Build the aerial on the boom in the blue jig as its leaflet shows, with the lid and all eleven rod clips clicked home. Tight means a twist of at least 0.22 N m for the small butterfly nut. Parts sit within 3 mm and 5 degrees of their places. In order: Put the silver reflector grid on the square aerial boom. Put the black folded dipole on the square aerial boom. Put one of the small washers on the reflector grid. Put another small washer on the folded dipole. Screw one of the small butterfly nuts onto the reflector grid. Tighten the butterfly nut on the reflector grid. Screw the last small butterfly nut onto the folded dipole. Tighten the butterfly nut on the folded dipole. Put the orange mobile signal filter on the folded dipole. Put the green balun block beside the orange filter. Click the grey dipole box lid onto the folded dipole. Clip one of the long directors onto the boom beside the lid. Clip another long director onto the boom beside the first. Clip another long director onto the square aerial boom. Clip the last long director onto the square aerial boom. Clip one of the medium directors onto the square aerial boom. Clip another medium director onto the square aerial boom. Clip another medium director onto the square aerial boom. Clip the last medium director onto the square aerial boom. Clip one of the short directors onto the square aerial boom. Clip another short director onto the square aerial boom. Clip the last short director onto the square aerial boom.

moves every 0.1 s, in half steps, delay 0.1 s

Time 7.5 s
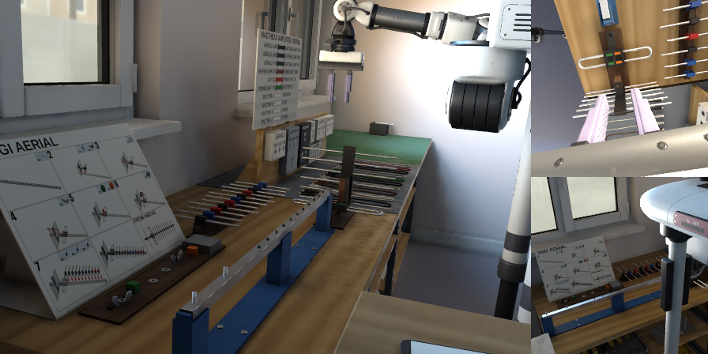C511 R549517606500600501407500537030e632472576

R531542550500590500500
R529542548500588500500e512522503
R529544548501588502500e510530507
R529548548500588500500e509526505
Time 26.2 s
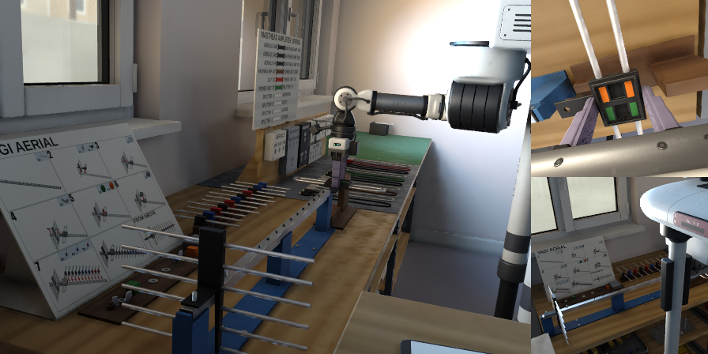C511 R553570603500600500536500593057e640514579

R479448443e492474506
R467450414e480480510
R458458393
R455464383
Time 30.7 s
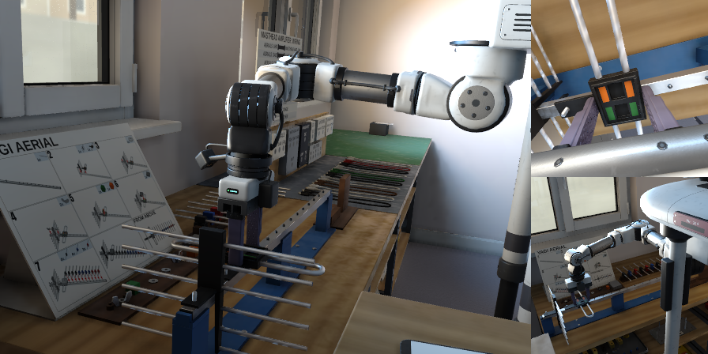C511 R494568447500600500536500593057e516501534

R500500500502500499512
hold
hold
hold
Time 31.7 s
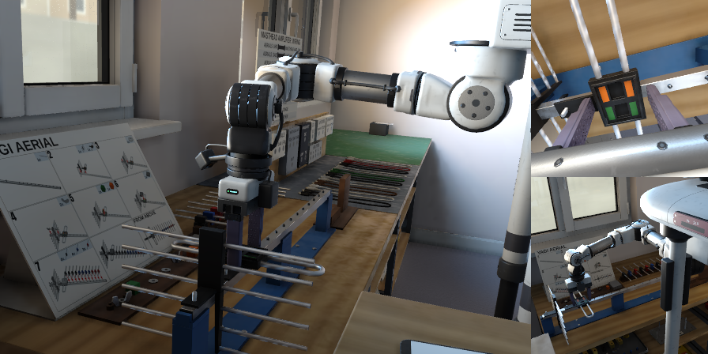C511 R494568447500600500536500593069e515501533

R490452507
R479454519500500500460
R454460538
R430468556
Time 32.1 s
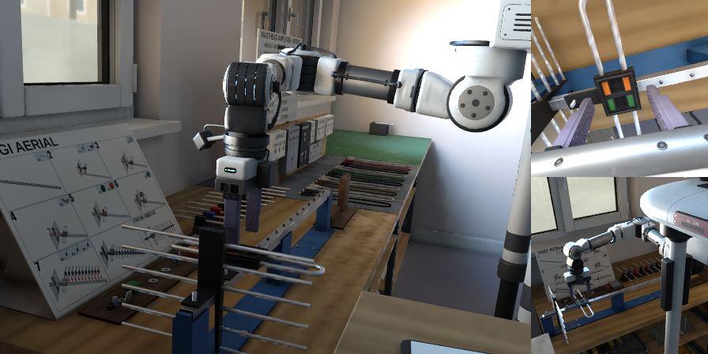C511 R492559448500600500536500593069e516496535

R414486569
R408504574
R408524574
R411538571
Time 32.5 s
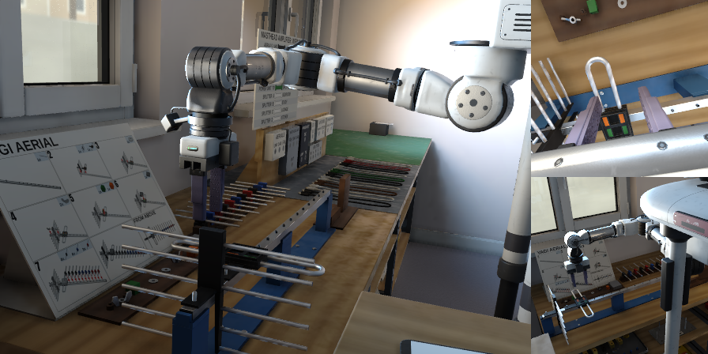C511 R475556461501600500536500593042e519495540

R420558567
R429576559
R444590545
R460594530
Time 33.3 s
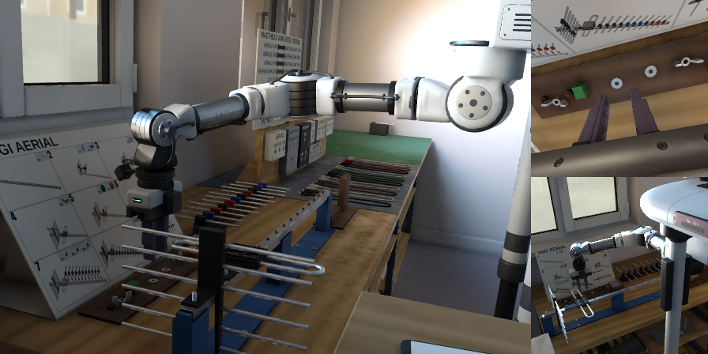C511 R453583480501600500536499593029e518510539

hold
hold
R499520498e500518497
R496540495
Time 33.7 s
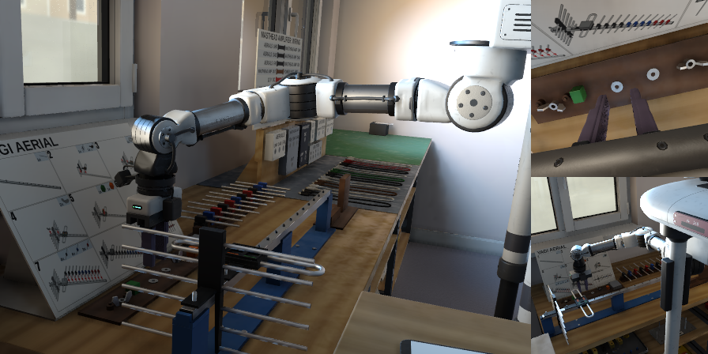C511 R453585480500600500536499593029e518511539

R498544497
R497534500
R500524500498500501500
R502518499
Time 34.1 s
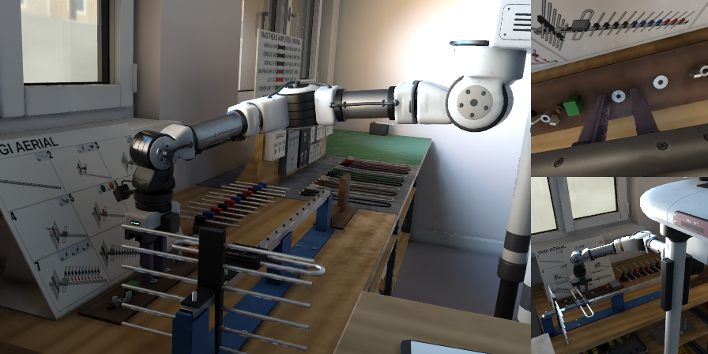C511 R452593480500600501536499593029e518516538

hold
R500506500
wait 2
R500504500
R500500500500500500485
hold
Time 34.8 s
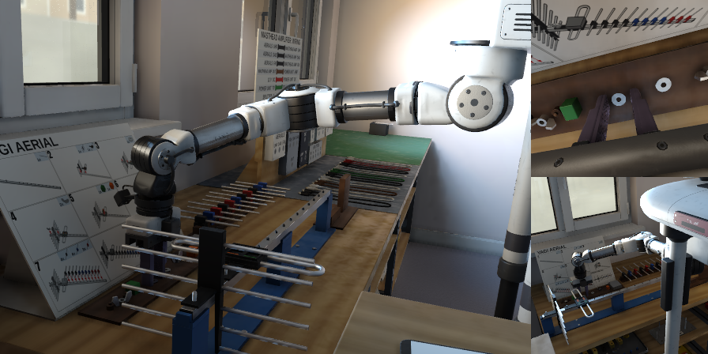C511 R452595479500600500536500593028e518517538

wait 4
R500500500500500500495
hold
hold
R500494500
R500486500
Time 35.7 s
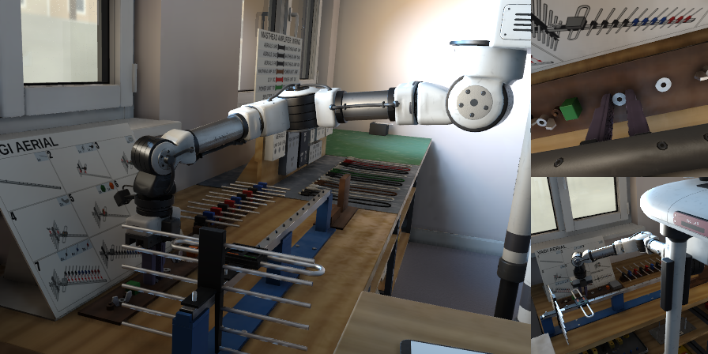C511 R452595479500600500536500593017e518517538

R500466497
R503446490
R509422478
R514406462
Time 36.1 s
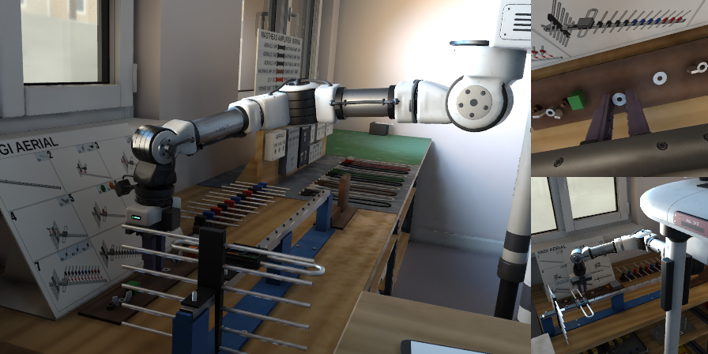C511 R452588479499600500536500593017e518514538

R521400446
R526402432
R530408421
R531416416
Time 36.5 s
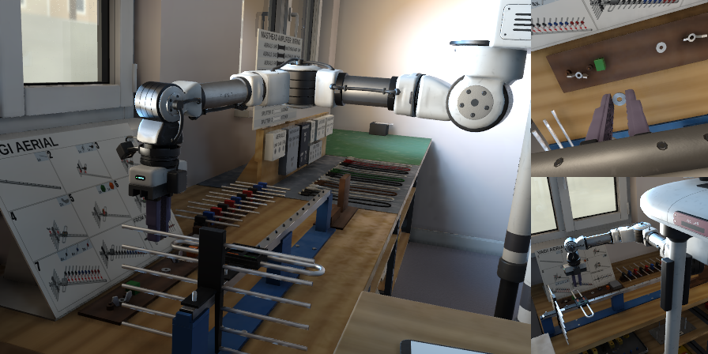C511 R456568468499600500536500593017e516503536

R533424409
R536430402
R538438398
R540446394
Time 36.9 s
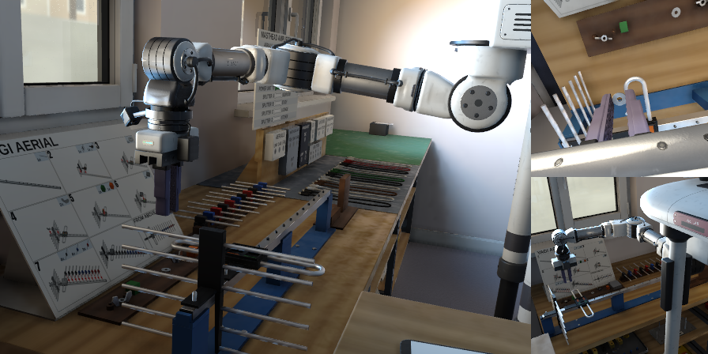C511 R464551449499600500536500593017e513494525

R540458391
R543470389
R541494390
R540516394500500500500
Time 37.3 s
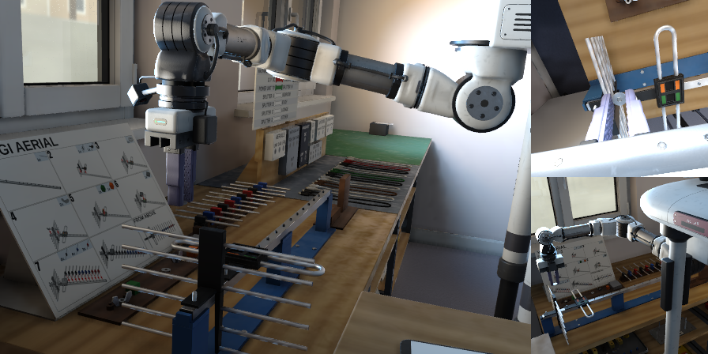C511 R472542427500600500536500593017e510489508

R531548413
R522568437
R513572467
R506558485
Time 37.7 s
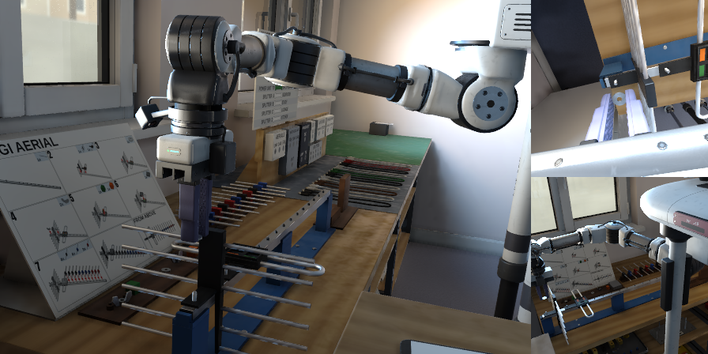C511 R479550408500600500536500593017e510493493

R502534496
R502512499
hold
hold
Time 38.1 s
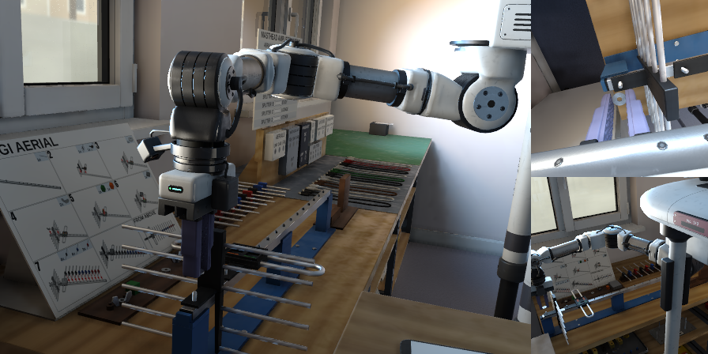C511 R480558406500600500536500593017e509497492

R498516504e498514501
R496530505e498522504
R498534504
R500526503
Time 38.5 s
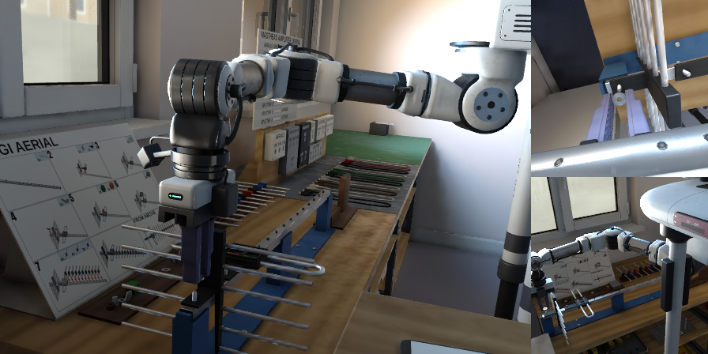C511 R480561407500600500536500593017e509500492

R501522502
R500518500
R500518500
R501522502
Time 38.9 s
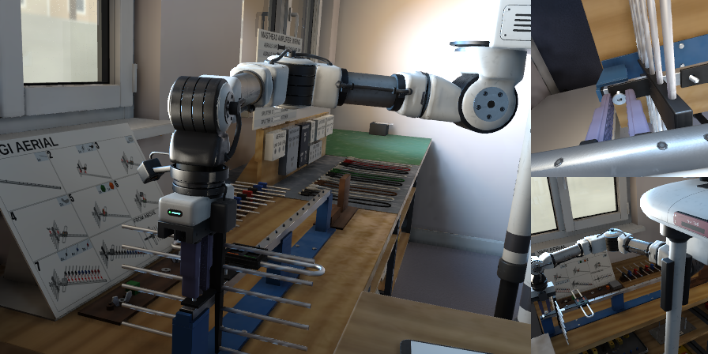C511 R480566407500600500536501593017e509502492

R501516502
hold
hold
R498504501502500499510
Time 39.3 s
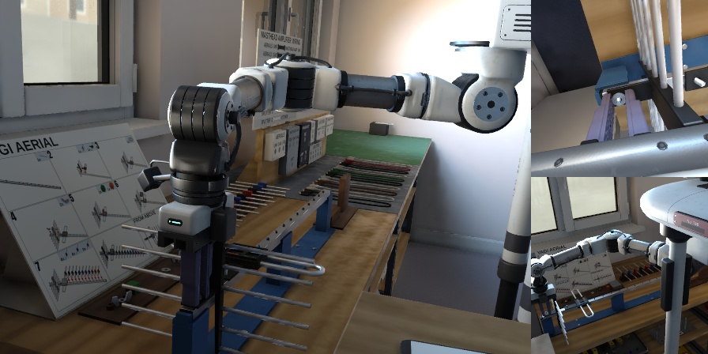C511 R480568407500600500536501593016e509503492

hold
hold
hold
R500504500
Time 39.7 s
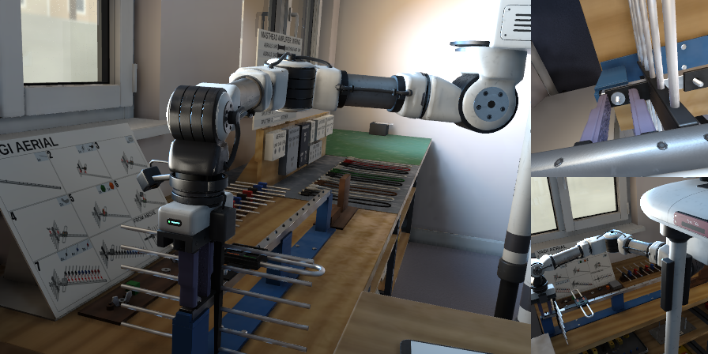C511 R480568407500600500536500593026e509503492

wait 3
R500488500
R500470500
R498444501
R499426506
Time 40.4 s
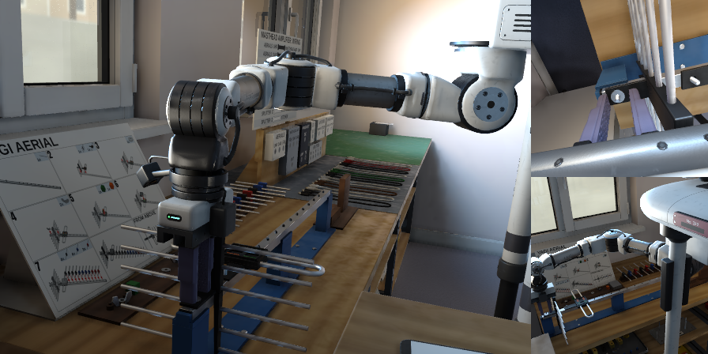C511 R480566407500600500536500593026e509501492

R495404519500502500500
R488392537500504500503
R482402565500508500500
R477430591500512500500
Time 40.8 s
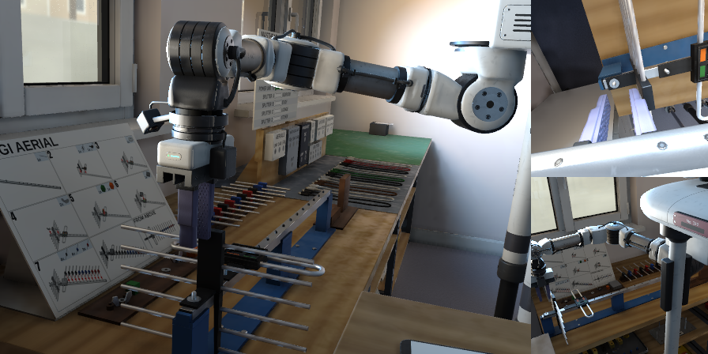C511 R478547411500600500537500593026e510492496

R468468613500516500500
R467502624502518499500
R465530625500516497500e514520597
R467546621499516498500e517528591
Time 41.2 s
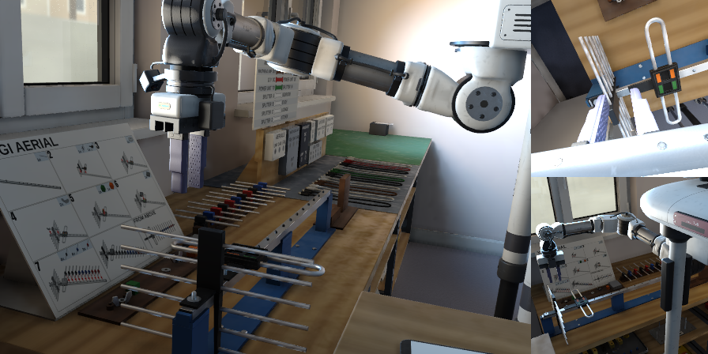C511 R472538433500600500547500588029e512487514

R468560616500516500500e520534585
R470566612501516502500
R470574609502514499500
R470578606500514500500
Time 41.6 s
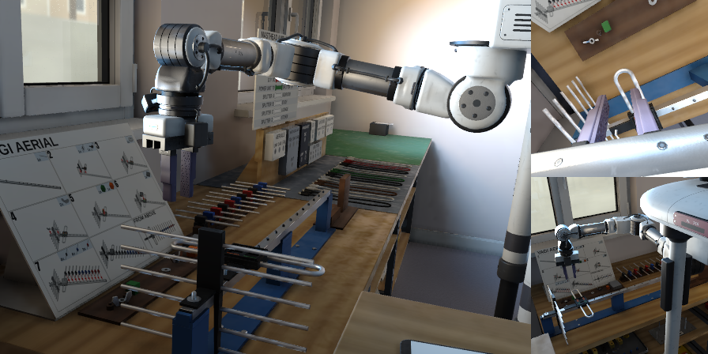C511 R466550458500600500557500582029e516494532

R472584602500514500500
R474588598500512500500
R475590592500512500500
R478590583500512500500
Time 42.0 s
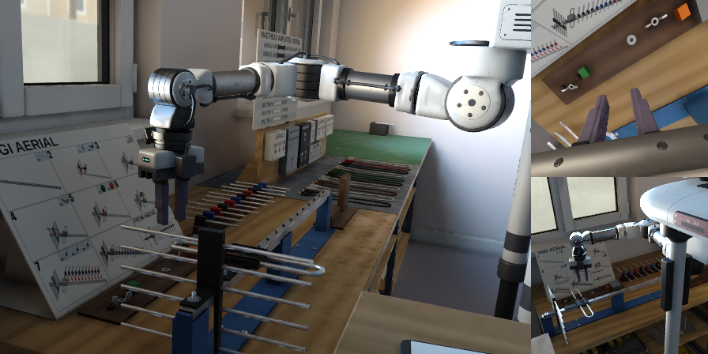C511 R459567479500600500564500576029e521502545

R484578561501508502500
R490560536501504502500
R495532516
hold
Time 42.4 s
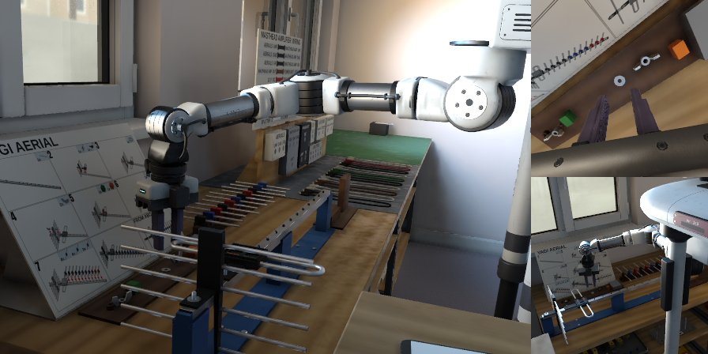C511 R456583492500600500569500572029e524510549

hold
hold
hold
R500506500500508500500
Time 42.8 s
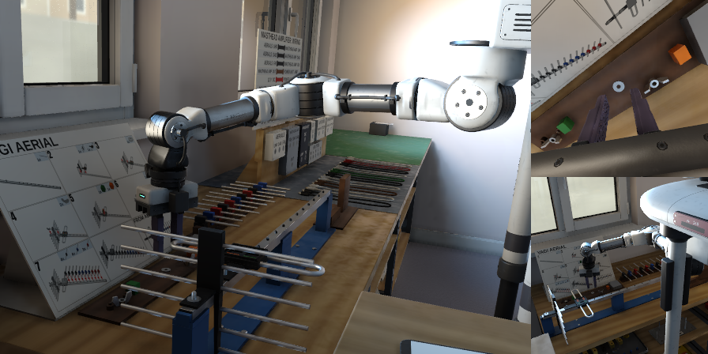C511 R456585493500600500569500572029e524511549

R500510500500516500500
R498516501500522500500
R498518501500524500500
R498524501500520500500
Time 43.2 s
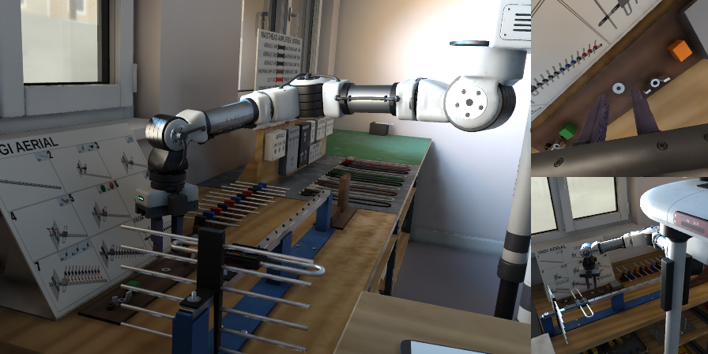C511 R455586493500600500576500565029e524512549

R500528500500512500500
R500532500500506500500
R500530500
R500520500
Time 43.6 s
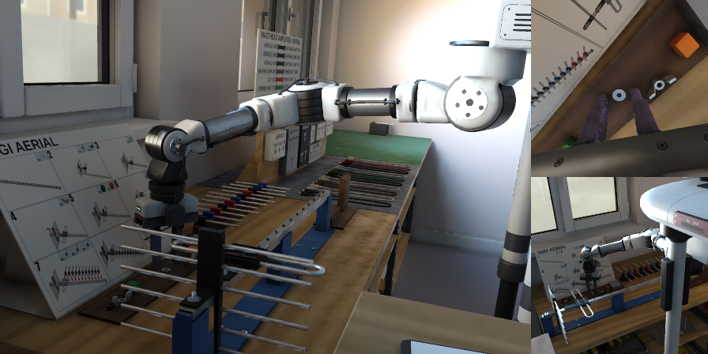C511 R455592493500600500582500557029e524515548

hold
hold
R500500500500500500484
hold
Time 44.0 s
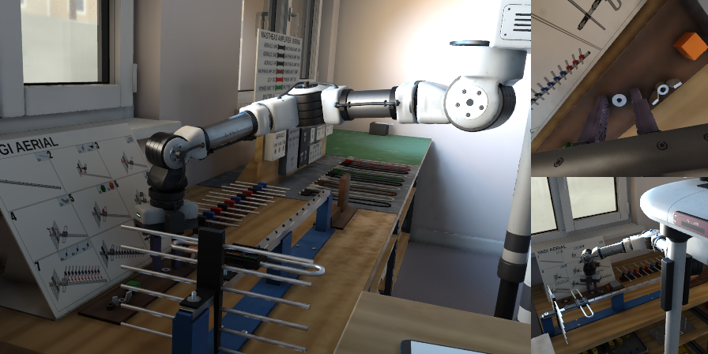C511 R455595493500600500582500557029e524516548

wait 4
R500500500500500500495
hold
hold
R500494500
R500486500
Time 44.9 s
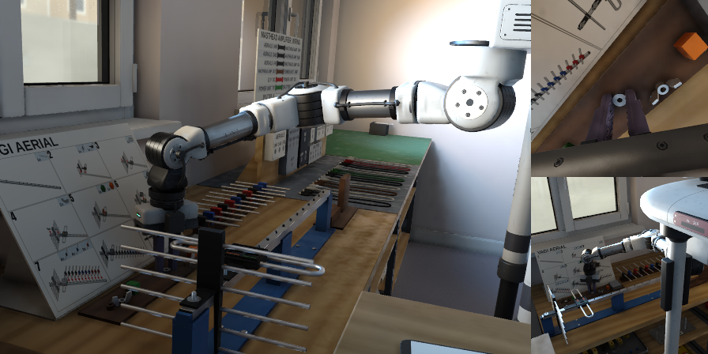C511 R455595493500600500582500557017e524516548

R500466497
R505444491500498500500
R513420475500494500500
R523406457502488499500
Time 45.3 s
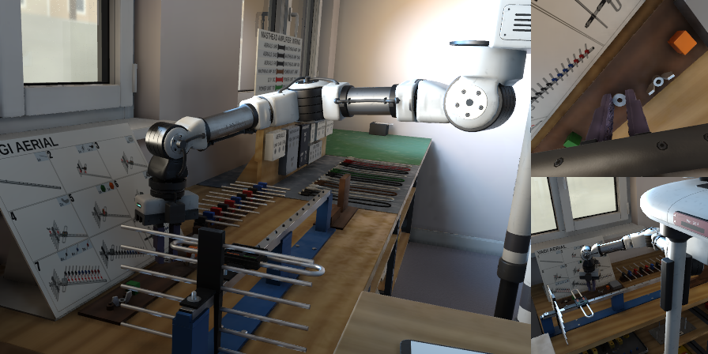C511 R456588493500600500582500557017e524512549

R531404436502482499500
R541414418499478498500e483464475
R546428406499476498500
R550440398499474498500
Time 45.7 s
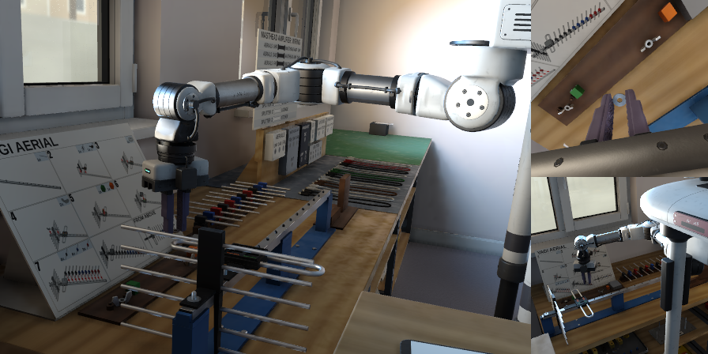C511 R462569480500600500575500567017e522503547

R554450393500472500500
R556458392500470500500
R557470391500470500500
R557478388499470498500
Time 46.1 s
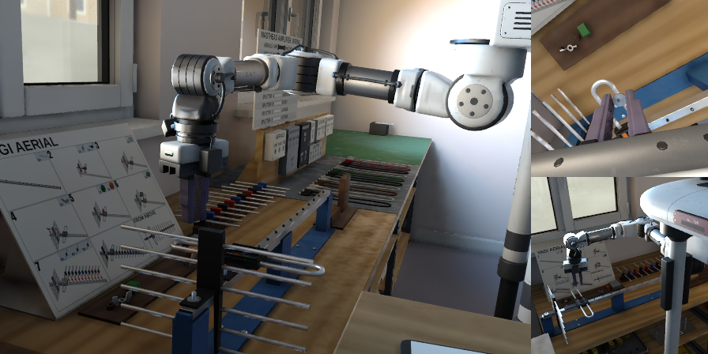C511 R473558458500600500560500580017e517497537

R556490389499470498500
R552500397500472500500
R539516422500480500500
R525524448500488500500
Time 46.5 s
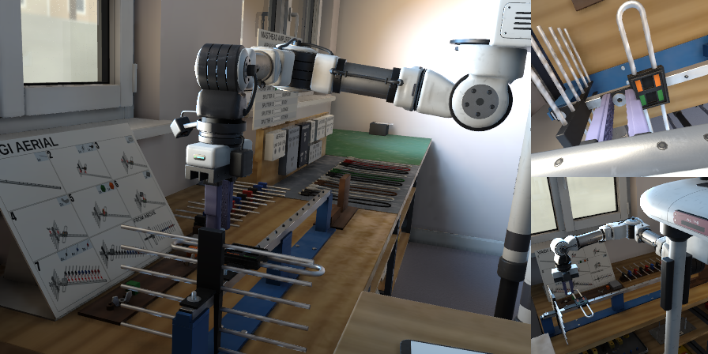C511 R485555436500600500542500591017e512495521

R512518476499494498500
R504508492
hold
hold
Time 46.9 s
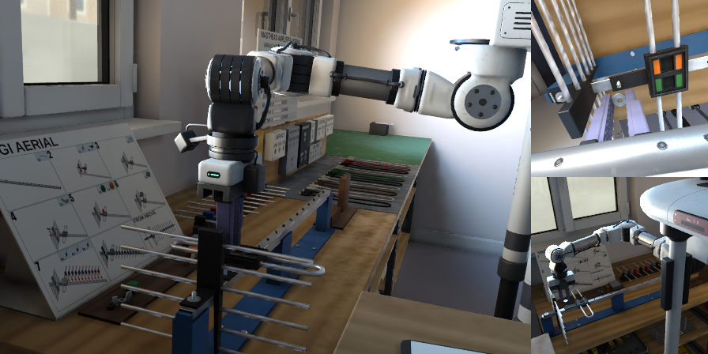C511 R489558429501600500536500593017e510497516

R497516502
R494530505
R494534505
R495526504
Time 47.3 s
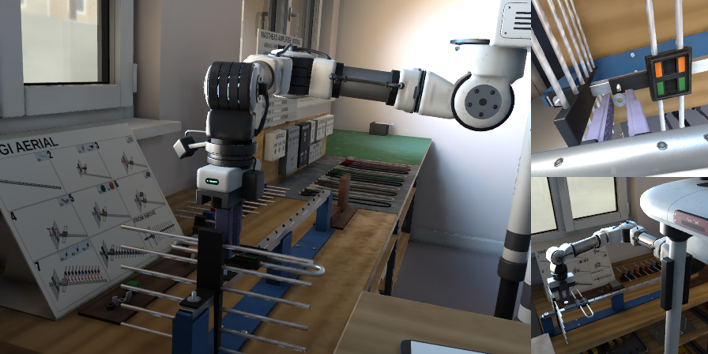C511 R488561429501600500536499593017e510499516

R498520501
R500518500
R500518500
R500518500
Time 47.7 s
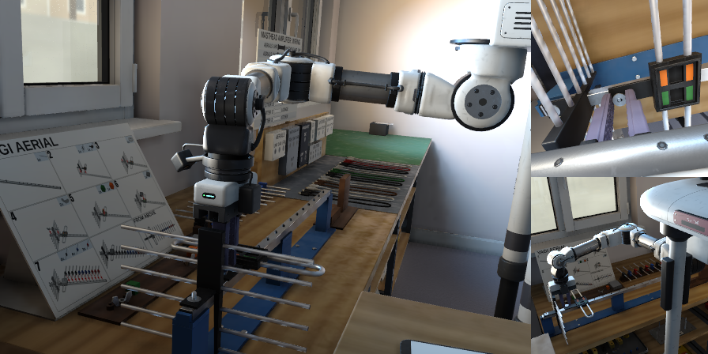C511 R487566430501600500536500593017e510501516

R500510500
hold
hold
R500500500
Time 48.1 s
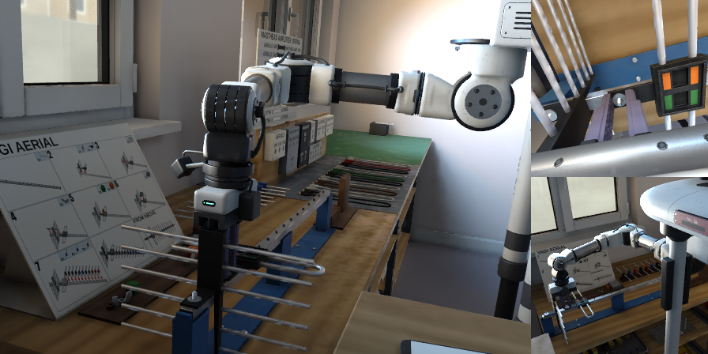C511 R487568430500600500536500593017e510502516

hold
hold
hold
R500502500500500500510
R500502500500500500509
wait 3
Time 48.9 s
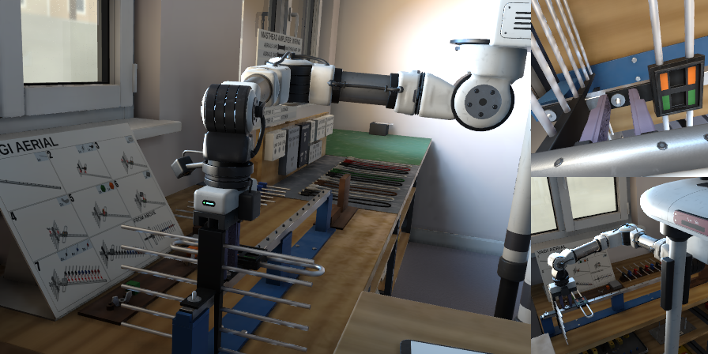C511 R487568430500600500536500593027e510502516

hold
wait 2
R500488500
R502472499
R497452500500498500500
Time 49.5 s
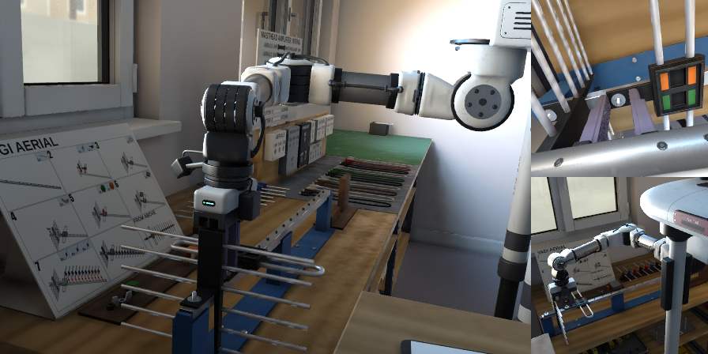C511 R487567430501600500536500593026e510502516

R492440503500492500500
R475432514500480500500
R457432526500464500500
R434458538500444500500
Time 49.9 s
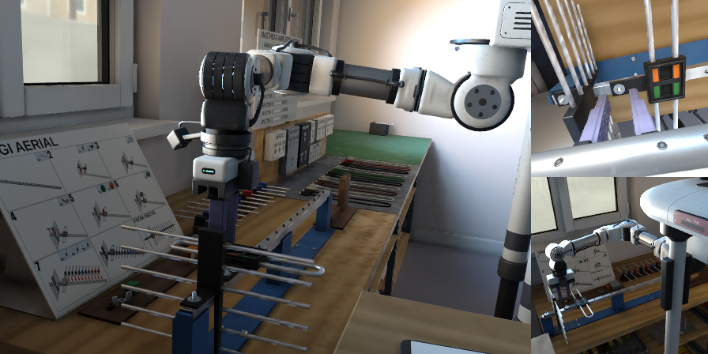C511 R485556431500600500530500596026e511496517

R417492549500428500500
R404528556500418500500
R401554558500414500500
R406572555498418501500
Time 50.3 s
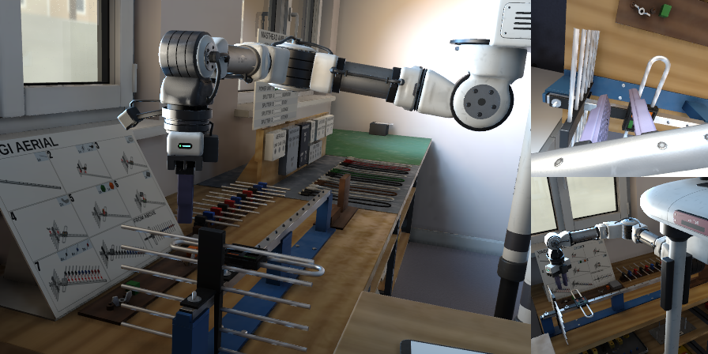C511 R469552440500600500482500598026e511496519

R412584550498424501500
R423590544498432501500
R432594537500442503500
R454582525500460503500
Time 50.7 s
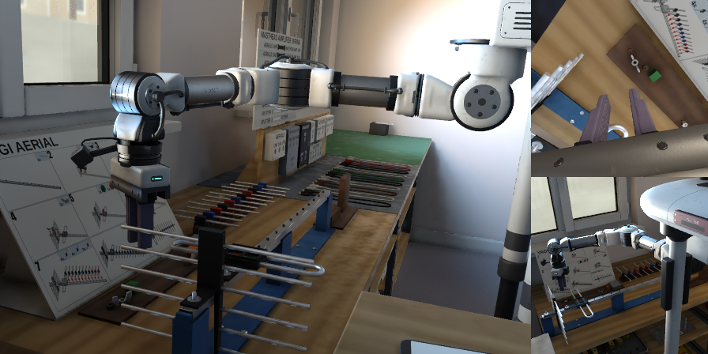C511 R451569451501600500433501575026e510505517

R475564514501478502500
R491536505501490502500
hold
hold
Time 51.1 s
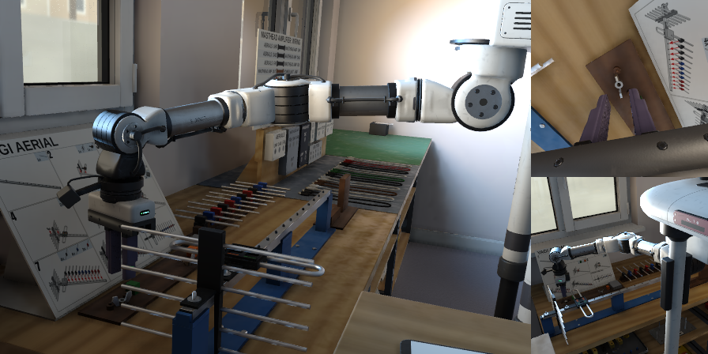C511 R444582454500600500420500560026e510512514

R500500500
R500502500
R500516500
R500532497500502500500
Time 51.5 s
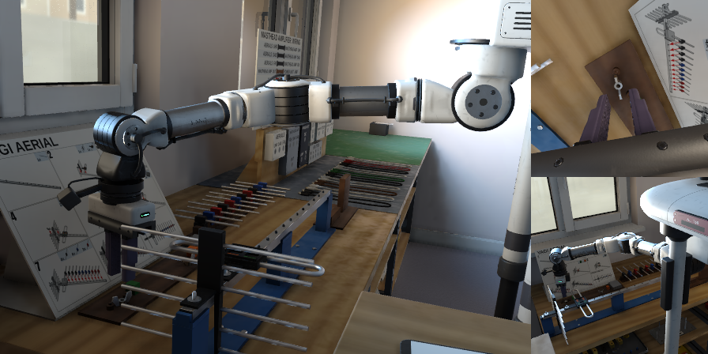C511 R444582454500600500420500560026e510512514

R500542497
R500544497
R500538500
R500528500
